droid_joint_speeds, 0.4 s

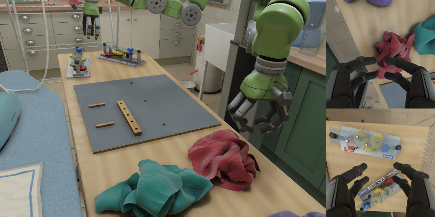R joints 22 23 70 20 55 -137 117, 600 -390 149, 12 1 -99, 7 -100 0, 59, tips 18 -38 146, 18 38 147, -18 37 147, -18 -37 147. L joints 49 -5 91 30 113 156 -134, 376 534 126, 0 0 -100, 95 -32 0, 17, tips 18 16 131, 18 -16 131, -18 -16 130, -18 16 130. Torso joints 693. Base. Camera 787 893 454, -37 -79 -49, -91 40 4

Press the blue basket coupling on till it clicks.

[-0.09, 0.39, -0.19, -0.34, 0.29, -0.63, 0.52, 0.53, 0.000, 0.000, 0.000, 0.000, 0.000, 0.000, 0.000, 0.000, 0.000, 0.000, 0.000, 0.000, 0.01, -0.02, 0.01, 0.02, 0.01, 0.00, 0.00, 0.87, 0.000, 0.000, 0.000, 0.000, 0.000, 0.000, 0.000, 0.000, 0.000, 0.000, 0.000, 0.000, 0.003, 0.000, 0.000, 0.000]
